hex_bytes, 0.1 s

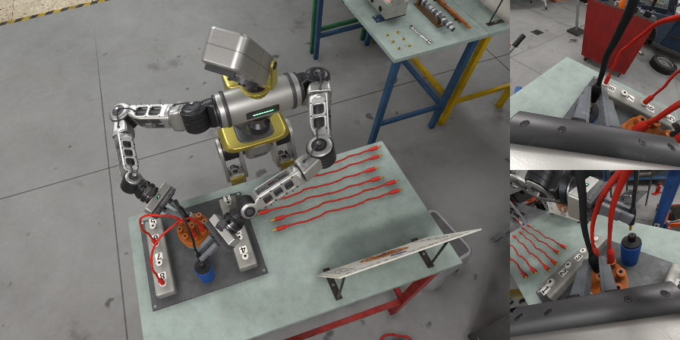R -309 1093 560, 81 42 -42, -46 -1 -89, 14. L -242 1093 426, -72 42 -55, -61 -1 79, 14. Base. Camera 1275, -6 83 56, 100 7 0

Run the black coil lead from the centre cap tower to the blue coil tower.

7FB800810800800800FFA7F780480E800800800FF9800800800
